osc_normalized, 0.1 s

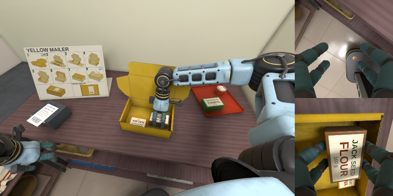R 394 -221 70, -18 12 -98, -78 59 21, 53, tips 18 -34 131, 19 35 131, -19 34 131, -19 -35 131. L 410 249 100, 21 0 -98, -1 -100 0, 53, tips 19 35 131, 19 -34 131, -19 -34 131, -19 34 131. Base. Camera 125 -33 575, 61 -28 -74, -42 -91 0

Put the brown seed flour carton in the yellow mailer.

[0.004, -0.004, -0.050, 0.000, 0.000, 0.000, 0.32, 0.000, 0.000, 0.000, 0.000, 0.000, 0.000, 0.000, 0.000, 0.000, 0.000, 0.000, 0.000, 0.000, 0.000, 0.000, 0.000, 0.000, 0.000, 0.05, 0.000, 0.000, 0.000, 0.000, 0.000, 0.000, 0.000, 0.000, 0.000, 0.000, 0.000, 0.000, 0.000, 0.000, 0.000]
